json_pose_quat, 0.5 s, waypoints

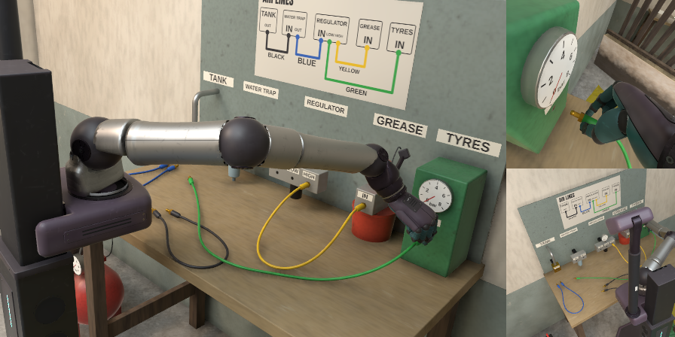R 653 -464 114, 35 5 -94, 13 -99 0, 4, tips 16 33 125, 16 59 125, 6 45 62, -10 43 56, -22 42 51. Base. Camera -359 -1001 684, 61 70 -36, 77 -64 6
{"arm": {"position": [0.653, -0.464, 0.114], "rotation": [0.012, -0.982, -0.064, -0.178], "gripper": 0.004, "thumb": [0.016, 0.033, 0.125], "index": [0.016, 0.059, 0.125], "middle": [0.006, 0.045, 0.062], "ring": [-0.010, 0.043, 0.056], "little": [-0.022, 0.042, 0.051]}, "base": [0.000, 0.000, 0.000]}

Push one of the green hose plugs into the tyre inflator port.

{"arm": {"position": [0.666, -0.459, 0.114], "rotation": [0.015, -0.982, -0.080, -0.169], "gripper": 0.000, "thumb": [0.017, 0.044, 0.121], "index": [0.017, 0.048, 0.122], "middle": [0.006, 0.045, 0.063], "little": [-0.021, 0.041, 0.051]}, "base": [0.000, 0.000, 0.001]}
